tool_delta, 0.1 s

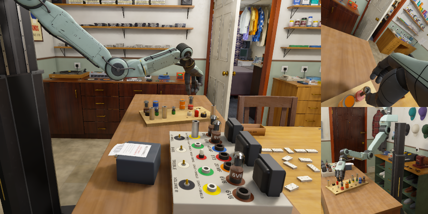R 183 262 1208, 3 100 5, 62 -5 79, 38, tips 19 28 149, 31 84 150, 8 85 150, -13 48 80. Base. Camera 388, 0 29 96, 100 -1 0

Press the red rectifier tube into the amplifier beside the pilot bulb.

R499498520500500500489t500506500i500495500m500494500r500500500 B500500500
